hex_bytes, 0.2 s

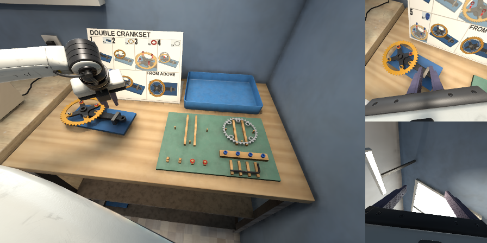R 134 -524 206, -41 -32 85, 15 90 41, 128. L -266 386 441, -21 87 44, 90 0 43, 23. Base. Head 22 48. Camera 1359, 0 74 67, 100 0 0

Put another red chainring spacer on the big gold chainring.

8008008008008008000006409537127C9810859D27800800800800800
